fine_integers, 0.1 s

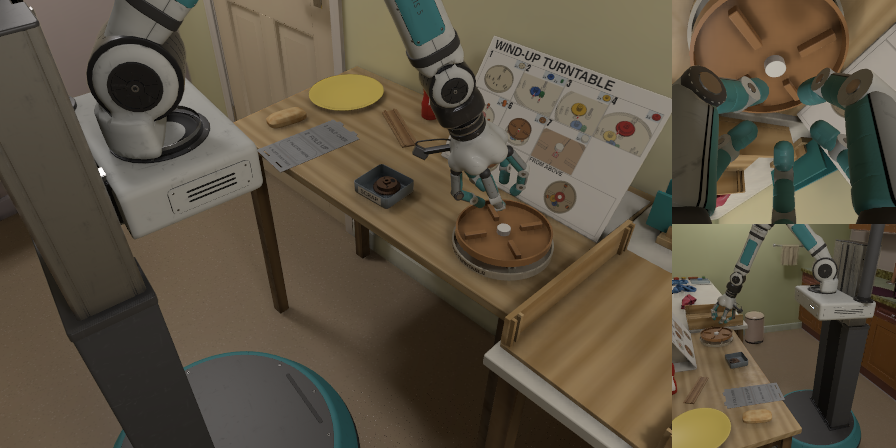R 551 -208 135, 38 -16 -91, 88 -25 41, 47, tips 0 -32 147, 29 -10 146, 18 25 146, -18 25 146, -29 -9 146. Camera -94 -761 773, 38 66 -65, 84 -54 -7
55055,-20845,13485,22166,16464,2982,4652,0,-3220,14668,2916,-977,14605,1804,2466,14644,-1844,2495,14633,-2947,-946,14648

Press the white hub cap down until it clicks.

54130,-20439,15237,20575,15290,4195,6194,0,-3858,14690,3690,-1170,14631,2315,3201,14667,-2328,3120,14655,-3718,-1239,14670
